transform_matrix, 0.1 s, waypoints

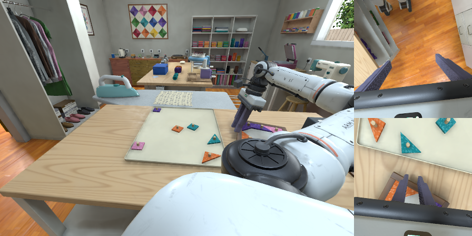R 54 -685 58, 19 7 -98, 37 -93 0, 27. L 492 182 363, 0 0 -100, 0 100 0, 128. Base. Head -68 30. Camera 104 -84 418, 32 -80 -50, -93 -37 0
right matrix: 0.908 0.373 0.192 0.054 0.366 -0.928 0.073 -0.685 0.205 0.004 -0.979 0.058; gripper: 0.027
left matrix: -1.000 -0.002 0.001 0.492 -0.002 1.000 0.000 0.182 -0.001 0.000 -1.000 0.363; gripper: 0.128
base: 0.000 0.000 0.000
head: -1.187 0.523

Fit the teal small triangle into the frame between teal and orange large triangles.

right matrix: 0.883 0.463 0.084 0.101 0.460 -0.886 0.046 -0.651 0.096 -0.002 -0.995 0.053
left matrix: -1.000 -0.002 0.001 0.492 -0.002 1.000 -0.001 0.182 -0.001 -0.001 -1.000 0.363
head: -1.178 0.521
